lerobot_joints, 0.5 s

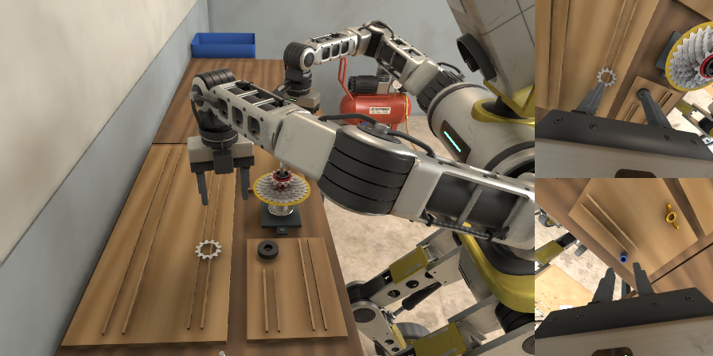R joints 121 68 -115 116 102 -89 -20, 381 -303 96, 0 0 -100, 90 -43 0, 32. L joints 109 9 -104 62 112 -90 -25, 525 37 135, -2 0 -100, -97 -25 2, 66. Torso joints 294. Base. Camera 428 584 554, 2 -82 -57, -100 -4 1
{"right_j1.pos": 120.7, "right_j2.pos": 68.3, "right_j3.pos": -114.6, "right_j4.pos": 115.6, "right_j5.pos": 101.9, "right_j6.pos": -89.2, "right_j7.pos": -20.0, "right_grip.pos": 29, "left_j1.pos": 109.0, "left_j2.pos": 8.8, "left_j3.pos": -104.1, "left_j4.pos": 62.2, "left_j5.pos": 112.4, "left_j6.pos": -90.0, "left_j7.pos": -24.6, "left_grip.pos": 60, "t1.pos": 293.8, "forward.pos": 0.0, "left.pos": 0.0, "turn_left.pos": 0.0}

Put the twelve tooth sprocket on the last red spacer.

{"right_j1.pos": 120.7, "right_j2.pos": 68.3, "right_j3.pos": -114.7, "right_j4.pos": 115.7, "right_j5.pos": 101.9, "right_j6.pos": -89.2, "right_j7.pos": -20.0, "right_grip.pos": 29, "left_j1.pos": 102.9, "left_j2.pos": 10.0, "left_j3.pos": -108.0, "left_j4.pos": 56.9, "left_j5.pos": 109.3, "left_j6.pos": -84.4, "left_j7.pos": -31.6, "left_grip.pos": 60, "t1.pos": 293.9, "forward.pos": 0.0, "left.pos": 0.0, "turn_left.pos": 0.0}
